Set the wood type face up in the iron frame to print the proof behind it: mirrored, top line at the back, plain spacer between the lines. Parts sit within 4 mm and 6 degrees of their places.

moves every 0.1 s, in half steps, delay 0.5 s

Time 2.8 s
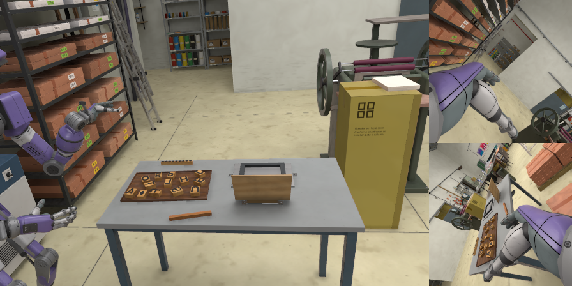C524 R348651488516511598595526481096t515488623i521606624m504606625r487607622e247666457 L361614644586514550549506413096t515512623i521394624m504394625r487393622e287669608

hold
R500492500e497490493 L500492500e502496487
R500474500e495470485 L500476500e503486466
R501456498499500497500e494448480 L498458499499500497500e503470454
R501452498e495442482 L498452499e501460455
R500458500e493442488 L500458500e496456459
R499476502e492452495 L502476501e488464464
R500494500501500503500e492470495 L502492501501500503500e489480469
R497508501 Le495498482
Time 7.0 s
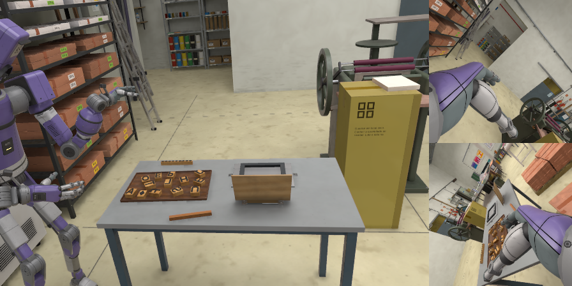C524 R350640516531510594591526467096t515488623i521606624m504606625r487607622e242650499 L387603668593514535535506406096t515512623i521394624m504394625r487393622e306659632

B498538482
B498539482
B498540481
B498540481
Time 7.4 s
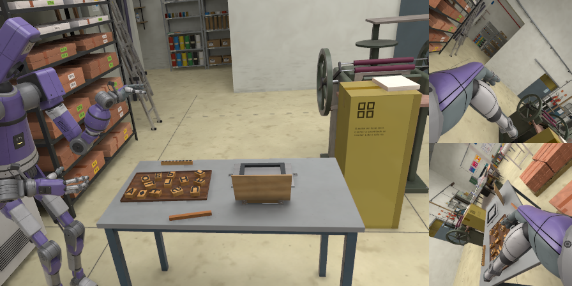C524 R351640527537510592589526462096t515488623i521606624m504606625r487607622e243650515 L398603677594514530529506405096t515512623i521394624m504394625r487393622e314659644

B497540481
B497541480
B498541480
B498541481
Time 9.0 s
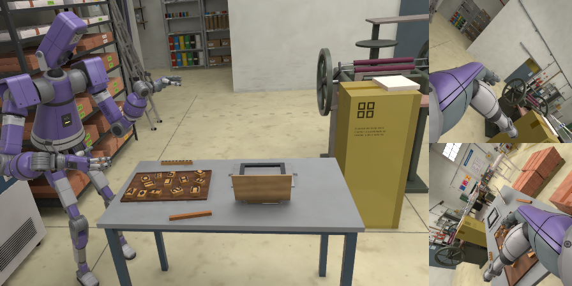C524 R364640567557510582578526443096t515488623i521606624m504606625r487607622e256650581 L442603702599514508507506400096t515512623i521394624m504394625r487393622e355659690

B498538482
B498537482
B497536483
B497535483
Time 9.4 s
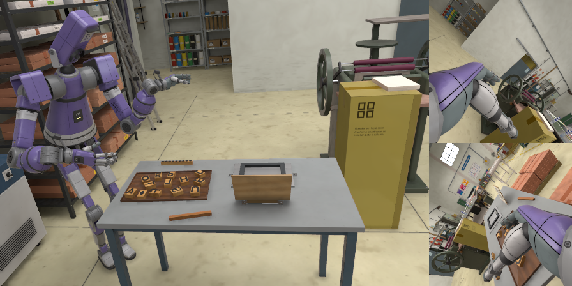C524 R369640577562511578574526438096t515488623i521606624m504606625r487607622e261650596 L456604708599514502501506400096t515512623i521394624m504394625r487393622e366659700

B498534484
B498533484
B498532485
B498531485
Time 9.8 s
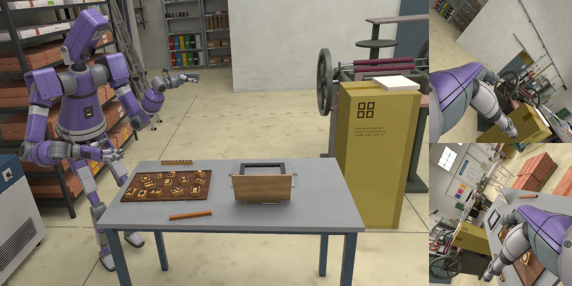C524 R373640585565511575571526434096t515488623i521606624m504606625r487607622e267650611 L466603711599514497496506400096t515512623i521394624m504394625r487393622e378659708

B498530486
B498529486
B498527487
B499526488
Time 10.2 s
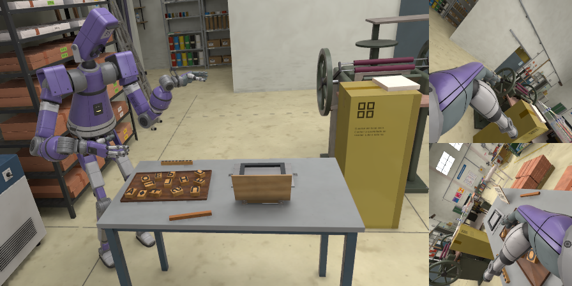C524 R378640593569510571567526431096t515488623i521606624m504606625r487607622e273650623 L478603714599514492491506401096t515512623i521394624m504394625r487393622e388659715

B499525489
B498524489
B498522489
B499520490
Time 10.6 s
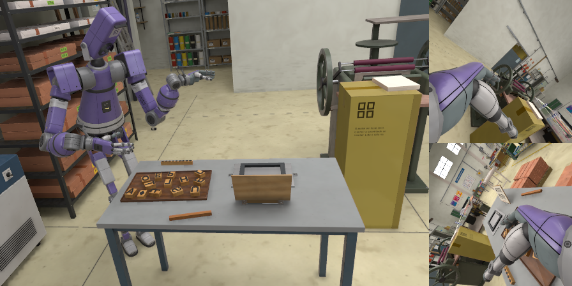C524 R382640599572511569565526428096t515488623i521606624m504606625r487607622e279650634 L486603716598514488487506401096t515512623i521394624m504394625r487393622e398659721

B499519491
B499518491
B499516492
B499514493
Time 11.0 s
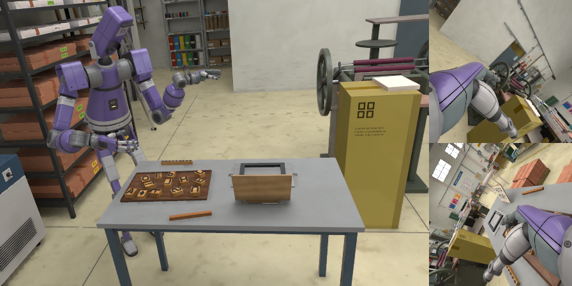C524 R386640604574511566562526426096t515488623i521606624m504606625r487607622e284650642 L494604717598514485484506402096t515512623i521394624m504394625r487393622e406659726

B499513494
B499511495
B499509496
B499508496
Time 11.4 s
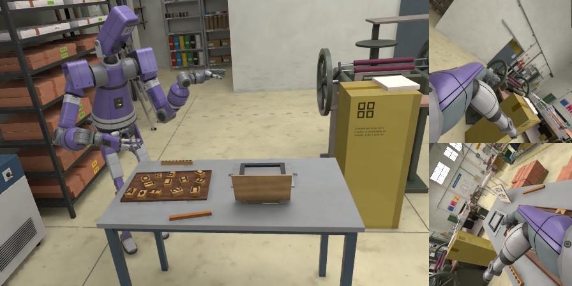C524 R389640608576511564560526424096t515488623i521606624m504606625r487607622e288650649 L500604718597514482481506402096t515512623i521394624m504394625r487393622e412659729

B500506497
B500505498
hold
hold
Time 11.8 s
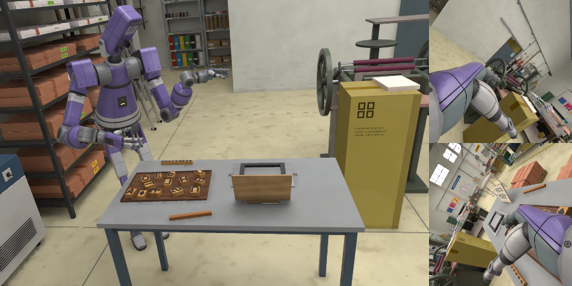C524 R392640611577511563559526423096t515488623i521606624m504606625r487607622e291650653 L505604719597514480479506402096t515512623i521394624m504394625r487393622e415659731

B500501499
B502503498
B504506498
B505508497
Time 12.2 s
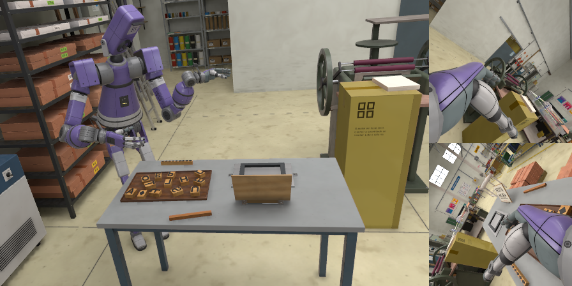C524 R392640612578511562558526423096t515488623i521606624m504606625r487607622e292650654 L506603719597514479478506403096t515512623i521394624m504394625r487393622e417659731

B506510496
B508512495
B509514494
B511516493
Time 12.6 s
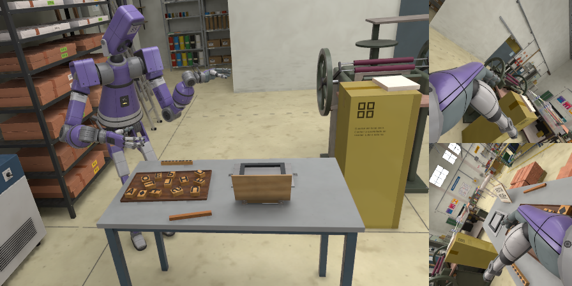C524 R393640612578510562558526423096t515488623i521606624m504606625r487607622e293650655 L507603719597514479478506403096t515512623i521394624m504394625r487393622e419659731

B512519492
B513521491
B514522490
B516524489
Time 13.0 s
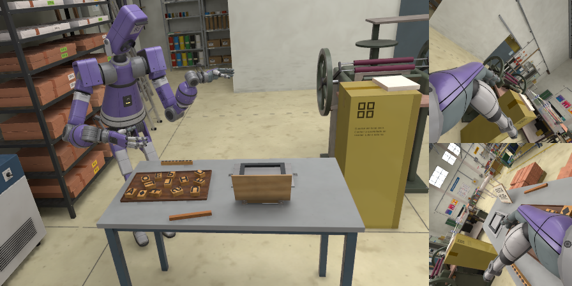C524 R397640611579510561557526422096t515488623i521606624m504606625r487607622e298650655 L512603717597514478477506403096t515512623i521394624m504394625r487393622e425659730

B518526489
B519528489
B519529488
B520531486
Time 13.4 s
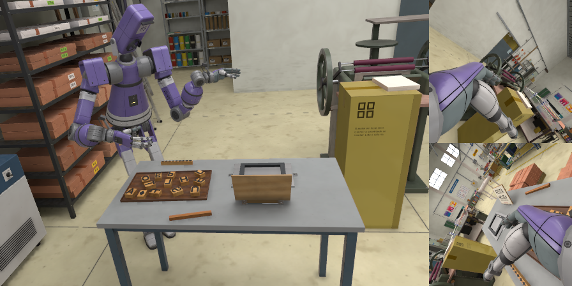C524 R405640610580511559555526420096t515488623i521606624m504606625r487607622e306650657 L523603712596514475474506404096t515512623i521394624m504394625r487393622e435659728

B521532486
B523534485
B524535485
B524537484
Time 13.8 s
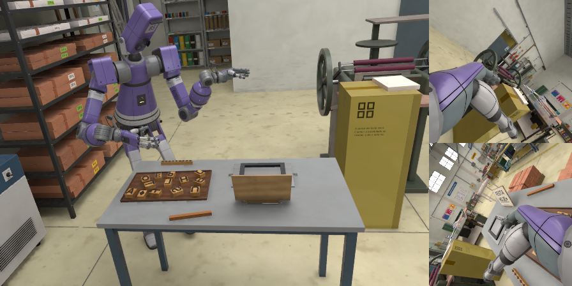C524 R415640607582511556552526418096t515488623i521606624m504606625r487607622e318650658 L537603705595514472471506405096t515512623i521394624m504394625r487393622e449659725

B525538484
B526538484
B525538484
B525539483
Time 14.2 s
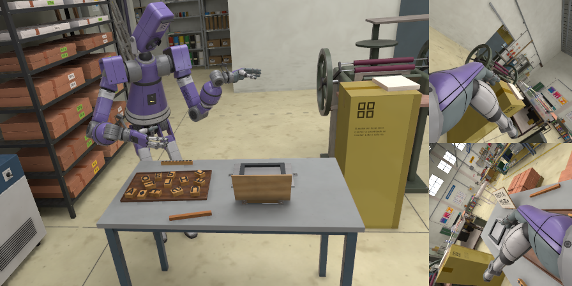C524 R426640604585511552548526416096t515488623i521606624m504606625r487607622e332650659 L553603697594514468467506406096t515512623i521394624m504394625r487393622e466659720

B526539483
B527540483
B527540483
B527540483
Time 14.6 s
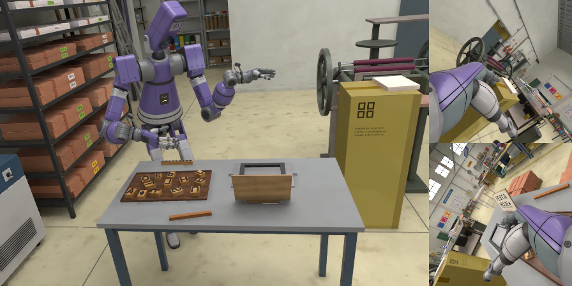C524 R439640601587511548545526414096t515488623i521606624m504606625r487607622e348650660 L569604688592514464463506407096t515512623i521394624m504394625r487393622e485659714

B527540483
B528541482
B527540482
B526539483
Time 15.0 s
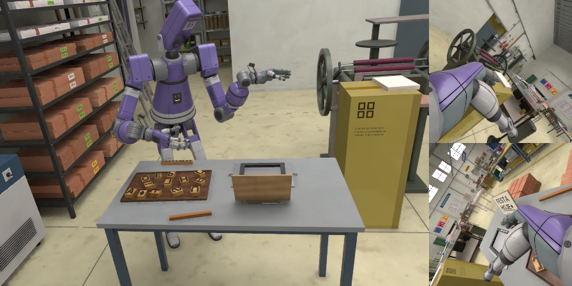C524 R452640596589511544540526412096t515488623i521606624m504606625r487607622e365650660 L587603677590514459458506410096t515512623i521394624m504394625r487393622e505659707

B526539483
B525538484
B525538484
B525537484
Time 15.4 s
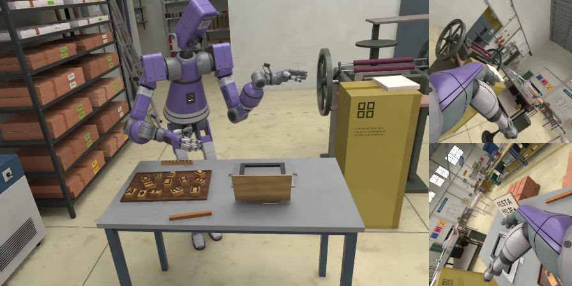C524 R468640590592511538535526410096t515488623i521606624m504606625r487607622e383650658 L607604662588514454453506412096t515512623i521394624m504394625r487393622e524659698

B524536485
B523535485
B522533486
R500500500 B521531486
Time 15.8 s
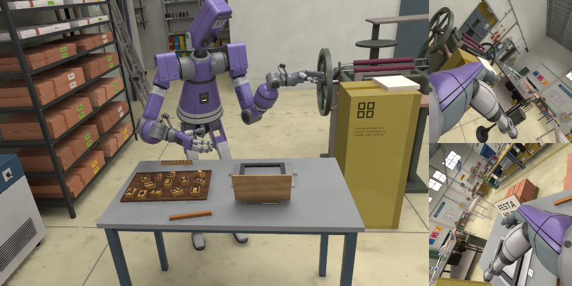C524 R479640584593511534531526408096t515488623i521606624m504606625r487607622e399650656 L621603650585514450449506414096t515512623i521394624m504394625r487393622e543659689

B520530487
B519530487
B518528488
B517526489
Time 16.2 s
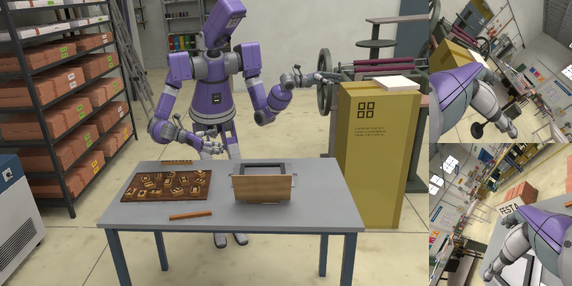C524 R491640578595511530527526407096t515488623i521606624m504606625r487607622e414650654 L636604637583514446445506417096t515512623i521394624m504394625r487393622e559659680

B516524490
B514522491
B514520491
B512518492
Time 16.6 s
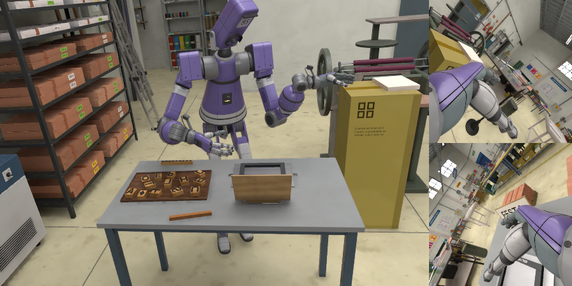C524 R502640572596511526523526406096t515488623i521606624m504606625r487607622e426650651 L649604625581514442441506419096t515512623i521394624m504394625r487393622e572659672

B511516493
B509514494
B508512495
B506510496
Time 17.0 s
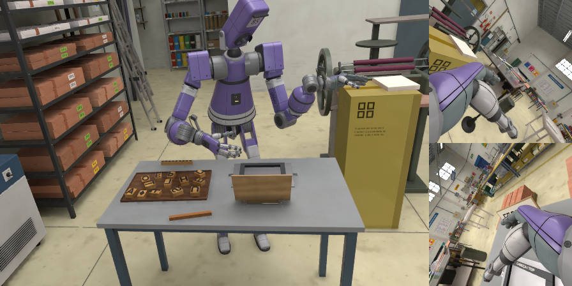C524 R509640567597511523520526405096t515488623i521606624m504606625r487607622e436650649 L657603616579514440439506421096t515512623i521394624m504394625r487393622e582659665

B505508497
B503505498
B502503499
hold
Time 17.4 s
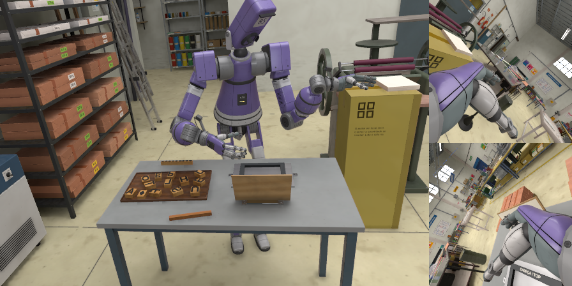C524 R512640565597511521518526405096t515488623i521606624m504606625r487607622e442650647 L662603611578514439438506422096t515512623i521394624m504394625r487393622e588659661

hold
hold
Rm500499500
Ri498500500m500488501r500494501
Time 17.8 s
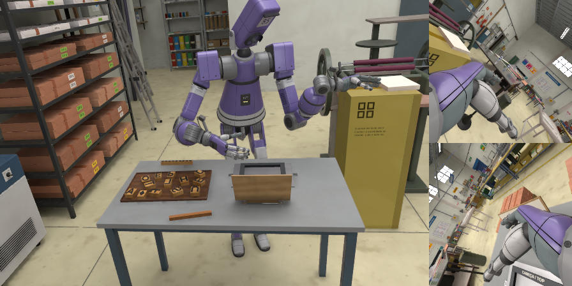C524 R515640563597511521517526405096t515488623i521606624m504606625r487607622e444650646 L665604608577514438437506423096t515512623i521394624m504394625r487393622e591659659

Ri496500500m500457488r500467498
Ri495500500m501442464r502438474
Rm502457455r502445453
Ri498500500m502481466r504471450
Rr501494470
Rm500498493
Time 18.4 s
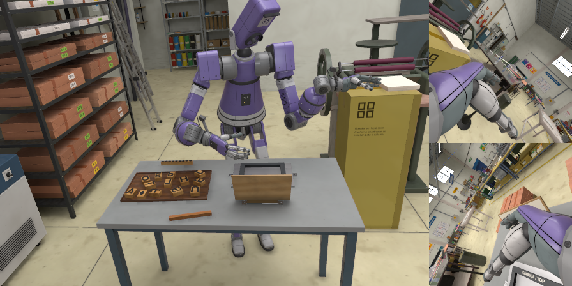C524 R515640563597511521517526405094t515488623i519606624m504588625r487595623e444650646 L665603608577514438437506423096t515512623i521394624m504394625r487393622e591659659

Rm500499495r500500496
R498500499499500502500t500505501i500495501
R493502496498500506500t500510501i500490501
R485506490498498513500t500512501i500488501
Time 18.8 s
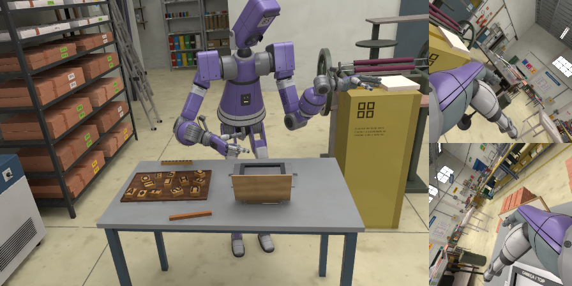C524 R515640563597511521517526405072t515488623i516605624m506545580r490540573e444650646 L665603608577514438437506423096t515512623i521394624m504394625r487393622e591659659

R477510485496498521500t500513500i500487500
R471512479493498529500t500512500i500487500
R464516474491496535500t500513500i500487500
R458518470491496539500t500514500i500487500
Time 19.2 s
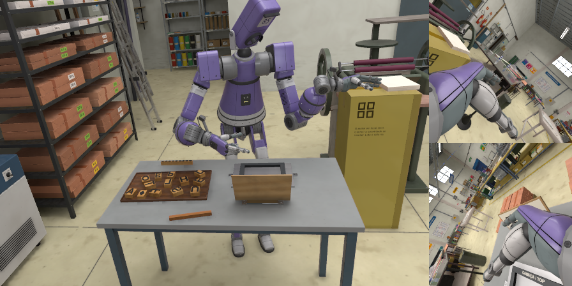C524 R514640563597512521517525405067t515491624i516602625m506543574r490540566e443650646 L665603608577514438437506423096t515512623i521394624m504394625r487393622e591659659

R455522471490496544500t500512500i500488500
R456524469489494546500t500510500i500489500
R454526468489494546500t500508500i500496500
R456528469489496546500t500502500i500497500
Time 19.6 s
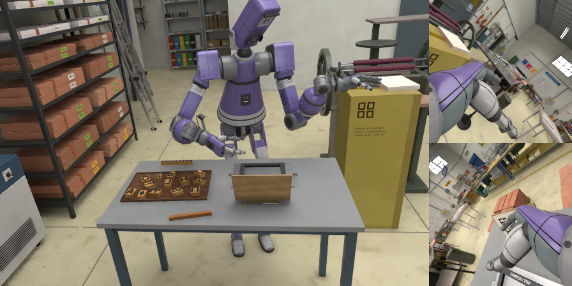C524 R508644559592533522514524404040t515509624i516583625m506543574r490540566e439644641 L665603608577514438437506423096t515512623i521394624m504394625r487393622e591659659

R456530469489496546500t500503500i499498500
R456532469489496546500t500502499i500496499
R458534470489496546500t501513497i501486497m500500498r500500498
R458536470489494546500t500501500i500499500m500501500r500499500
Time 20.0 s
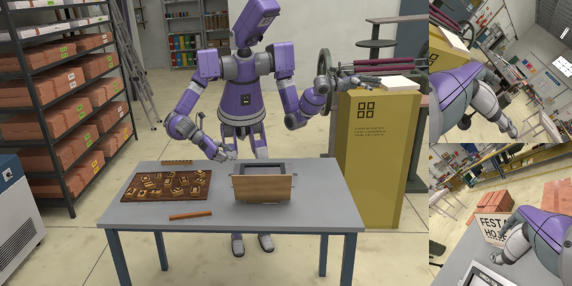C524 R497650552576562522510521403020t515522624i516570625m506543574r490540566e434637634 L665603608577514438437506423096t515512623i521394624m504394625r487393622e591659659

R459536468489494546500t501508498i501493498m500500499r500500499
R460538469489496546500t499495502i499507502m500500501r500500501
R459542471489496546500
R458544470489496546500
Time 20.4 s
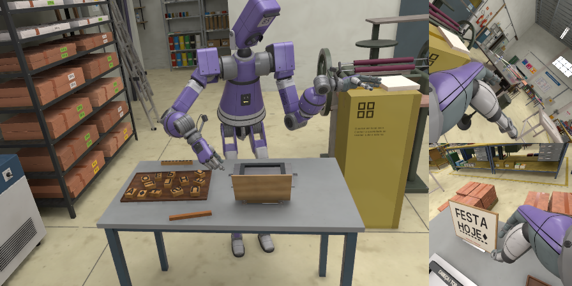C524 R487658545550585518507517402012t515527623i516565624m506543574r490540566e433631628 L665603608577514438437506423096t515512623i521394624m504394625r487393622e591659659

R459546468489496546500t500498500
R460548469488496545500
R458550470488494545500
R459552471489494546500
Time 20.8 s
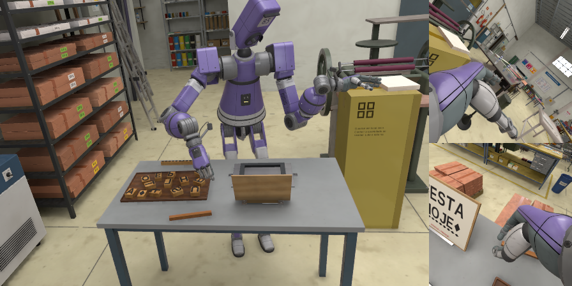C524 R476667538518598512506511401012t515528624i515566625m506543574r490540566e435629624 L665603608577514438437506423096t515512623i521394624m504394625r487393622e591659659

R463550473490496541500
R468544476490496537500
R473538480492496531500
R481530485495498523500
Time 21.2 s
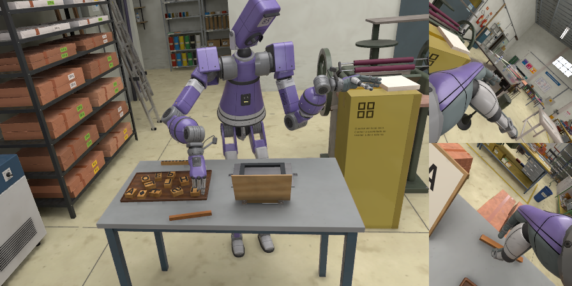C524 R467676532488599505506506400015t515526624i515568626m506543574r490540566e439630621 L665603608577514438437506423096t515512623i521394624m504394625r487393622e591659659

R485522490496498517500
R490514493497498512500
hold
R500502500
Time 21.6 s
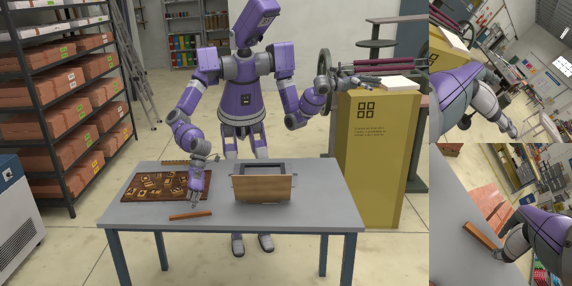C524 R458686526460591498509502400015t515526624i515568626m506543574r490540566e445632619 L665603608577514438437506423096t515512623i521394624m504394625r487393622e591659659

hold
hold
R504514501498502499500
R509526501
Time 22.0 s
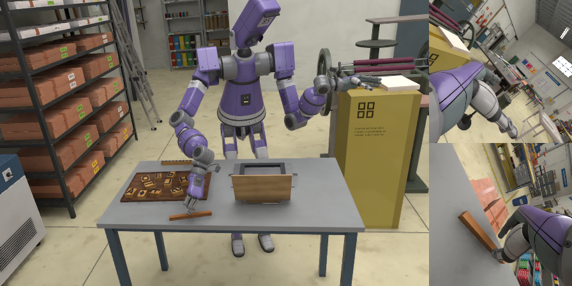C524 R455690524449586495510500401015t515526624i515568626m506543574r490540566e447633618 L665603608577514438437506423096t515512623i521394624m504394625r487393622e591659659

R508526503
R502518501t500503500i500496500
R500512500t500505500i500494500
R501506498t500505500i500493500
R500504500t500504500i501493500
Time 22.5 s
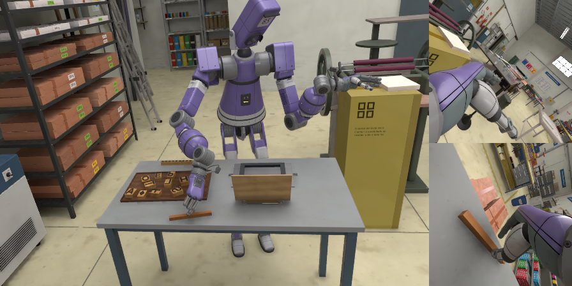C524 R456693524450586495509500400015t515526624i515568626m506543574r490540566e449634618 L665603608577514438437506423096t515512623i521394624m504394625r487393622e591659659

Rt500504500i501493500
Rt500504500i501493499
Rt500502499i500495498
Rt500507498i501491497m500500498r500500498
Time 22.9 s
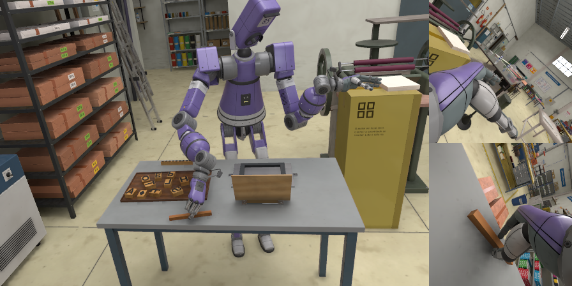C524 R456696524450586495509500400008t515530624i515562626m506543574r490540566e450635618 L665603608577514438437506423096t515512623i521394624m504394625r487393622e591659659

Rt501512496i502488495m500500497r500500497
R500496500t501514496i502488496m500500497
R500482500t501514496i502487496m500500497r500500497
R500464500m500500497r500500497
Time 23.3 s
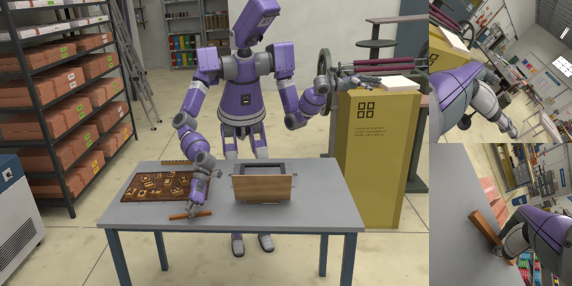C524 R456696524450586495509499400005t515531625i516558626m506543574r490540566e450635618 L665603608577514438437506423096t515512623i521394624m504394625r487393622e591659659

R504446505500496500500i502487495m500500497
R506434513500490500500t502514496m500500497r500500497e457478508
R511438527500480500500
R515452539500472500500t502513496m500500497r500501497
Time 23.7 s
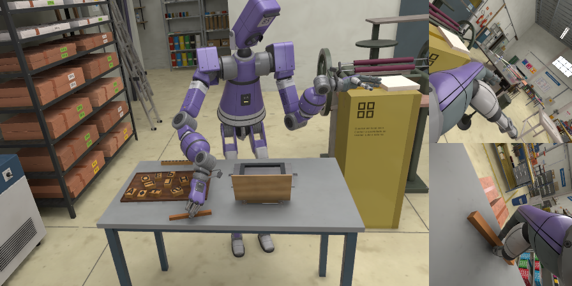C524 R456695524450586495509500400004t515532624i516557626m506544571r490540563e449634618 L665603608577514438437506423096t515512623i521394624m504394625r487393622e591659659

R521466552500464500500
R526476560503456499500m500500497r500501498
R530484565503452499500
R531490563500450500500
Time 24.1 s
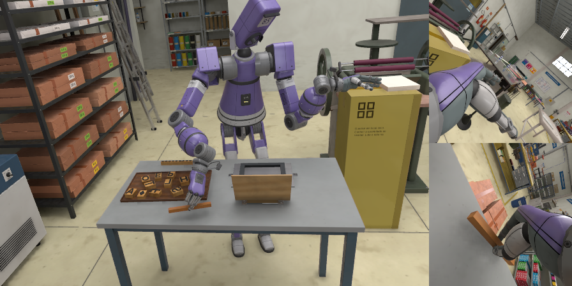C524 R457682527450586491517499401004t515532624i516557626m506544567r490540559e441631620 L665603608577514438437506423096t515512623i521394624m504394625r487393622e591659659

R532494561500450500500m500501499r500502499
R533496560501450498500
R534500558501450498500
R535502556501450498500
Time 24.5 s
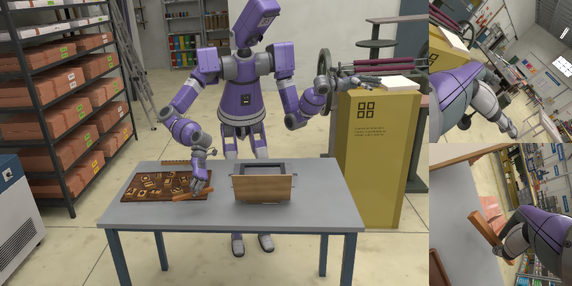C524 R463676539455586476546500411004t515532624i516557626m507544564r490542557e427626630 L665603608577514438437506423096t515512623i521394624m504394625r487393622e591659659

R536500555500450500500
R537500553500450500500
R538500548501450498500
R539502547501450498500
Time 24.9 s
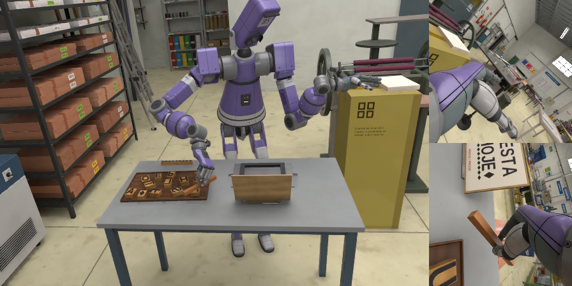C524 R470675551467586461575499434004t515532624i516557626m507545563r490543556e418619638 L665603608577514438437506423096t515512623i521394624m504394625r487393622e591659659

R540500545500450500500
R541500543500450500500
R545500541501450498500
R544500538503452499500
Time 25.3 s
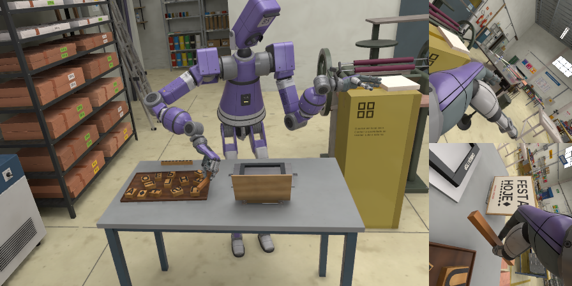C524 R479675562483586452594500466004t515532624i516557626m507545563r490543556e413612641 L665603608577514438437506423096t515512623i521394624m504394625r487393622e591659659

R545500537502450501500
R548500536500450500500
R550502537500450500500
R549500532500450500500e524516470
